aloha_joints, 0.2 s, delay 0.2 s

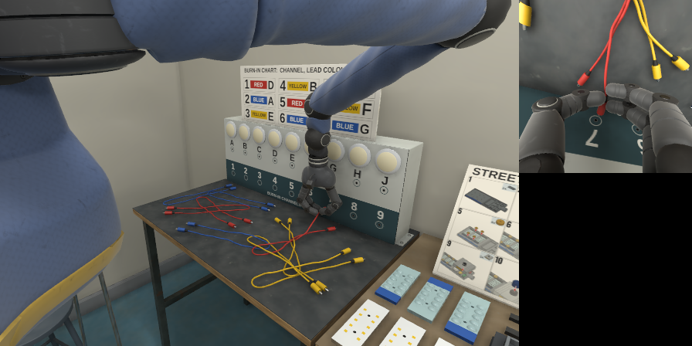R joints 96 48 -122 98 -61 -6 64, 782 -389 50, 10 -6 -99, 26 97 -3, 0, tips 0 -11 159, 15 9 159, -15 11 162. Torso joints 774. Base. Camera -148 -495 511, 89 31 -33, 32 -95 -1
[1.683, 0.834, -2.124, 1.709, -1.073, -0.110, 1.117, 0.00, 0.000, -0.011, 0.159, 0.015, 0.009, 0.159, -0.015, 0.011, 0.162, 0.774, 0.000, 0.000, 0.000]

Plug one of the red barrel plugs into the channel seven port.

[1.679, 0.842, -2.125, 1.697, -1.057, -0.109, 1.081, 0.00, 0.000, -0.008, 0.157, 0.015, 0.010, 0.158, -0.015, 0.004, 0.159, 0.774, 0.000, 0.000, 0.000]
